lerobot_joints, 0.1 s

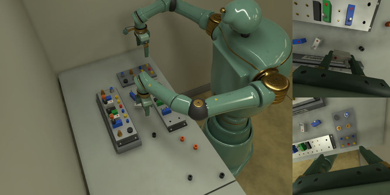R joints 106 67 -85 106 139 -124 76, 463 -361 1032, 0 0 -100, 11 -99 0, 110. L joints 93 1 -89 63 117 -106 97, 552 -21 915, 0 0 -100, -2 100 0, 51. Torso joints 291. Camera 722 759 1920, -15 -64 -75, -96 28 -5
{"right_j1.pos": 105.7, "right_j2.pos": 67.0, "right_j3.pos": -85.2, "right_j4.pos": 105.6, "right_j5.pos": 138.6, "right_j6.pos": -123.9, "right_j7.pos": 75.9, "right_grip.pos": 100, "left_j1.pos": 92.8, "left_j2.pos": 1.3, "left_j3.pos": -88.7, "left_j4.pos": 62.9, "left_j5.pos": 117.3, "left_j6.pos": -106.4, "left_j7.pos": 96.8, "left_grip.pos": 46, "t1.pos": 291.4}

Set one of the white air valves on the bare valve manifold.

{"right_j1.pos": 105.7, "right_j2.pos": 67.0, "right_j3.pos": -85.2, "right_j4.pos": 105.7, "right_j5.pos": 138.6, "right_j6.pos": -123.9, "right_j7.pos": 75.9, "right_grip.pos": 100, "left_j1.pos": 92.8, "left_j2.pos": 1.7, "left_j3.pos": -87.8, "left_j4.pos": 65.8, "left_j5.pos": 118.4, "left_j6.pos": -108.5, "left_j7.pos": 90.7, "left_grip.pos": 37, "t1.pos": 291.4}
